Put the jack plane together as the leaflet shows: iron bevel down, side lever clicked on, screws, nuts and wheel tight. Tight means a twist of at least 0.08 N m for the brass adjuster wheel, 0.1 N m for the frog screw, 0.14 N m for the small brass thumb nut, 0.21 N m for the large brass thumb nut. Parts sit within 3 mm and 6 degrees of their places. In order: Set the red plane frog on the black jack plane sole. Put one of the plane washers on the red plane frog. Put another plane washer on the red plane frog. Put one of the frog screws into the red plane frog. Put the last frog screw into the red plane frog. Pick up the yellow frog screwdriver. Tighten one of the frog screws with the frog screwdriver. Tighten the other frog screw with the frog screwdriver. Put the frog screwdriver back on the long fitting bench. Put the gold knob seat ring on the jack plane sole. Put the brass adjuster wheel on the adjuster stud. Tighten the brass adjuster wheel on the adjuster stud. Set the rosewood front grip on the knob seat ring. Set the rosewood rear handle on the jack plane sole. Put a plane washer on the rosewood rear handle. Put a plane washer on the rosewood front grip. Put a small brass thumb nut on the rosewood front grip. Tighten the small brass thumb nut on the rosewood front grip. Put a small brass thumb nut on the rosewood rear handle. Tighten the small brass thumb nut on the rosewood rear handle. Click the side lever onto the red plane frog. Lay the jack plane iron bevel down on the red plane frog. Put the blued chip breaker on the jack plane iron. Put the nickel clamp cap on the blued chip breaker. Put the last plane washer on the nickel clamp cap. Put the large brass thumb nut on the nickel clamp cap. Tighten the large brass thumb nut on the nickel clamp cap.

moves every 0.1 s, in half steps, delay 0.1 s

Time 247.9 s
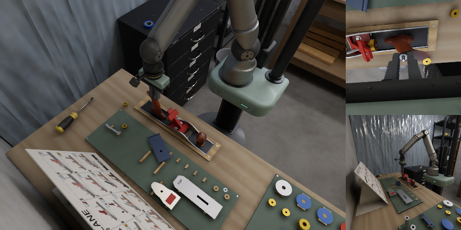C554 R489675398501600502422500562026e545562443

R500500500
hold
hold
hold
hold
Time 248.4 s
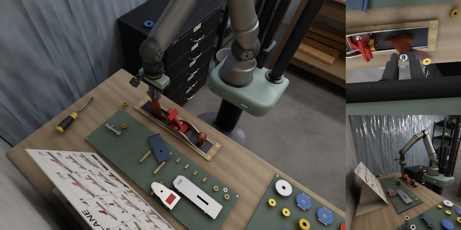C554 R489675398501600502422500562021e545562443

R500500500500500500497
hold
hold
R500476500
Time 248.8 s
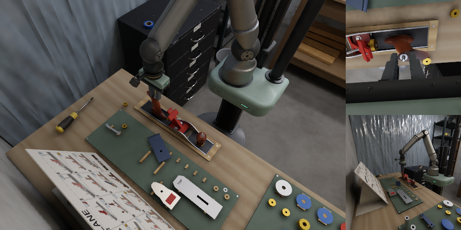C554 R489675398501600502422500562020e545562443

R501452494
R520450474500496500500
R537466451500490500500
R554488432500488500500e509498488
